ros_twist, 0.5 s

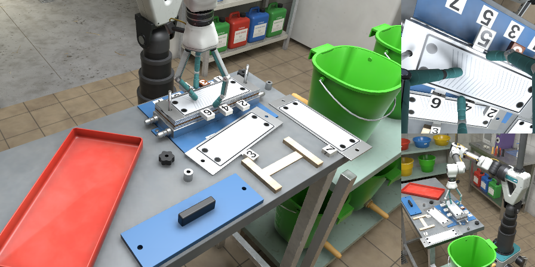R 462 -246 64, 2 9 -100, 25 96 9, 61, tips 0 -17 194, 46 12 199, -46 12 199. Base. Camera 987 -841 587, -51 58 -63, 72 69 7

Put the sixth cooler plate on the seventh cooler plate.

twist: {linear: {x: 0.000, y: -0.002, z: 0.016}, angular: {x: 0.00, y: 0.00, z: 0.01}}
gripper: {position: 0.047}
thumb: {thumb_x: 0.000, thumb_y: 0.000, thumb_z: 0.000}
index: {index_x: 0.000, index_y: 0.000, index_z: 0.000}
middle: {middle_x: 0.000, middle_y: 0.000, middle_z: 0.000}
cmd_vel: {linear: {x: 0.000, y: 0.000}, angular: {z: 0.000}}
